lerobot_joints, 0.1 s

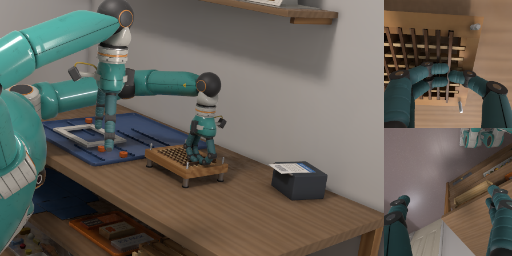R joints 67 143 2 108 -31 109 122, 292 -329 270, 0 0 -100, 0 100 0, 126, tips 0 -75 146, 12 74 147, -12 74 147. L joints 126 53 -72 75 -82 100 -13, 609 135 53, 1 0 -100, 45 -89 0, 0, tips 0 9 129, 12 -7 130, -12 -7 130. Torso joints 306. Base. Camera 177 -1576 637, 22 94 -26, 97 -20 11
{"right_j1.pos": 67.1, "right_j2.pos": 142.6, "right_j3.pos": 2.0, "right_j4.pos": 107.9, "right_j5.pos": -31.5, "right_j6.pos": 108.5, "right_j7.pos": 121.8, "right_grip.pos": 100, "right_thumb_x.pos": 0.0, "right_thumb_y.pos": -74.9, "right_thumb_z.pos": 145.6, "right_index_x.pos": 11.5, "right_index_y.pos": 73.6, "right_index_z.pos": 146.7, "right_middle_x.pos": -11.5, "right_middle_y.pos": 73.6, "right_middle_z.pos": 146.7, "left_j1.pos": 125.9, "left_j2.pos": 53.4, "left_j3.pos": -71.8, "left_j4.pos": 74.9, "left_j5.pos": -82.2, "left_j6.pos": 99.8, "left_j7.pos": -12.6, "left_grip.pos": 0, "left_thumb_x.pos": 0.0, "left_thumb_y.pos": 9.0, "left_thumb_z.pos": 128.9, "left_index_x.pos": 11.5, "left_index_y.pos": -7.0, "left_index_z.pos": 130.4, "left_middle_x.pos": -11.5, "left_middle_y.pos": -7.0, "left_middle_z.pos": 130.2, "t1.pos": 306.3, "forward.pos": 0.0, "left.pos": 0.0, "turn_left.pos": 0.0}

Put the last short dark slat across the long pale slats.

{"right_j1.pos": 67.1, "right_j2.pos": 142.7, "right_j3.pos": 2.0, "right_j4.pos": 107.9, "right_j5.pos": -31.5, "right_j6.pos": 108.5, "right_j7.pos": 121.8, "right_grip.pos": 100, "right_thumb_x.pos": 0.0, "right_thumb_y.pos": -74.9, "right_thumb_z.pos": 145.6, "right_index_x.pos": 11.5, "right_index_y.pos": 73.6, "right_index_z.pos": 146.8, "right_middle_x.pos": -11.5, "right_middle_y.pos": 73.6, "right_middle_z.pos": 146.8, "left_j1.pos": 125.8, "left_j2.pos": 53.4, "left_j3.pos": -71.8, "left_j4.pos": 75.0, "left_j5.pos": -82.2, "left_j6.pos": 99.6, "left_j7.pos": -12.5, "left_grip.pos": 3, "left_thumb_x.pos": 0.0, "left_thumb_y.pos": 11.6, "left_thumb_z.pos": 128.9, "left_index_x.pos": 11.5, "left_index_y.pos": -10.1, "left_index_z.pos": 130.4, "left_middle_x.pos": -11.5, "left_middle_y.pos": -10.0, "left_middle_z.pos": 130.2, "t1.pos": 306.3, "forward.pos": -0.2, "left.pos": 0.0, "turn_left.pos": 0.0}
